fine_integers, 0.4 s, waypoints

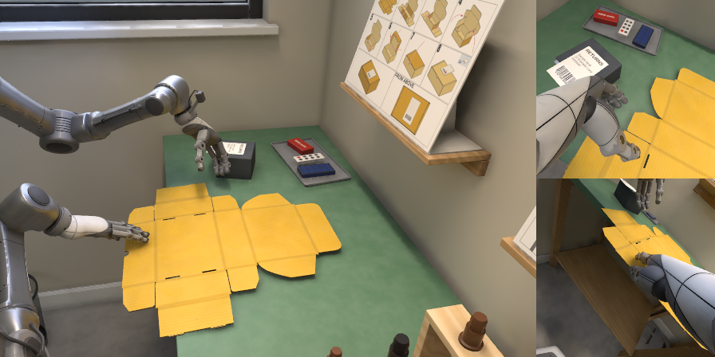R 329 96 780, 5 1 -100, 95 29 5, 40, tips 30 104 101, 29 155 104, 5 167 109, -19 156 105. L 645 258 893, 0 -69 -73, -70 -52 49, 84, tips 11 -1 134, 25 -101 135, 6 -101 135, -11 -102 131. Base. Camera 446 -803 1495, 28 82 -51, 95 -30 3
32939,9583,77969,18456,24993,656,4035,3037,10439,10141,2887,15524,10440,465,16666,10918,-1900,15639,10539,64458,25825,89326,22354,-9136,3682,8360,1054,-120,13351,2489,-10091,13524,630,-10109,13542,-1115,-10161,13109,0,0,0

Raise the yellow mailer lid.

32939,9583,76769,18514,25004,619,3924,3034,10444,10148,2854,15530,10438,464,16599,10997,-1859,15605,10562,67468,25392,90326,21803,-5575,4703,8336,1023,-94,13345,2488,-10148,13572,635,-10139,13542,-1120,-10142,13110,0,-46,4
